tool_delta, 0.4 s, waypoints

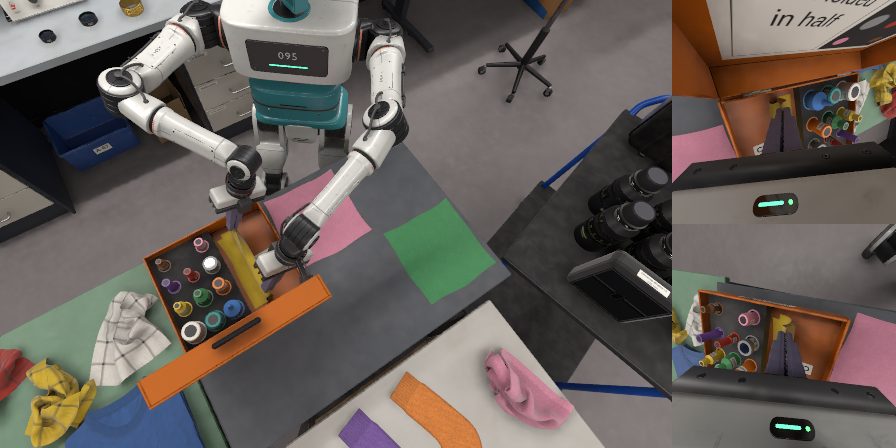R -247 906 371, -30 94 -19, 79 35 51, 2. L -137 907 200, -37 89 -24, -75 -45 -48, 2. Base. Camera 1849, 4 92 39, 100 -5 0

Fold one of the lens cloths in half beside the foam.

R501531516493500500499 L500467512510500500499
